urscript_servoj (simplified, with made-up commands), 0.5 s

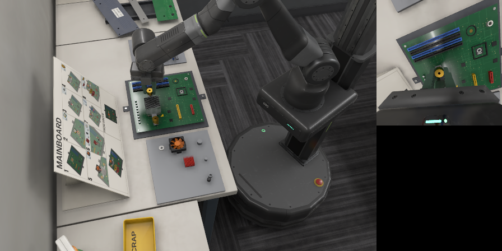R joints 29 49 72 0 59 102, 531 -335 895, 0 0 -100, -75 66 0, 22. Torso joints 449. Base. Camera 948 420 1882, -36 -45 -82, -79 61 1
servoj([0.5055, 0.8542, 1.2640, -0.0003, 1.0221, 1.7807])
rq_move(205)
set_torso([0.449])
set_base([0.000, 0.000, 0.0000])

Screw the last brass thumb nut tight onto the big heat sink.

servoj([0.5042, 0.8569, 1.2623, -0.0006, 1.0240, 2.7932])
rq_move(228)
set_base([0.000, 0.000, 0.0001])
